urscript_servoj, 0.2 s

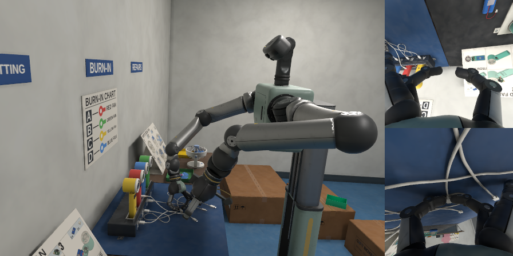R joints 68 18 -106 69 -54 13 -62, 476 -26 3, -25 35 -90, -91 -41 9, 6, tips 0 -14 129, 23 101 130, 0 10 130, -23 99 132. L joints 65 101 -77 131 -51 -11 12, 426 418 252, 44 -12 -89, 26 97 0, 23, tips 0 21 129, 23 -102 129, 0 -19 131, -23 -101 131. Torso joints 852. Base. Camera 403 1210 724, 3 -97 -23, -100 -4 5
servoj([1.1825, 0.3195, -1.8558, 1.2080, -0.9350, 0.2239, -1.0899]) # right
rq_move(242) # right
set_thumb([0.000, -0.014, 0.129]) # right
set_index([0.023, 0.101, 0.130]) # right
set_middle([0.000, 0.010, 0.130]) # right
set_ring([-0.023, 0.099, 0.132]) # right
servoj([1.1346, 1.7612, -1.3405, 2.2916, -0.8984, -0.1837, 0.2101]) # left
rq_move(209) # left
set_thumb([0.000, 0.021, 0.129]) # left
set_index([0.023, -0.102, 0.129]) # left
set_middle([0.000, -0.019, 0.131]) # left
set_ring([-0.023, -0.101, 0.131]) # left
set_torso([0.852])
set_base([0.000, 0.000, 0.0000])

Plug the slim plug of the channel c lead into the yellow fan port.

servoj([1.1855, 0.3232, -1.8536, 1.2156, -0.9394, 0.2238, -1.0867]) # right
rq_move(255) # right
set_thumb([0.000, -0.010, 0.126]) # right
set_index([0.023, 0.095, 0.135]) # right
set_middle([0.000, 0.002, 0.127]) # right
set_ring([-0.023, 0.093, 0.137]) # right
set_index([0.023, -0.102, 0.130]) # left
set_middle([0.000, -0.019, 0.130]) # left
set_ring([-0.023, -0.103, 0.128]) # left
set_base([0.000, 0.000, -0.0001])
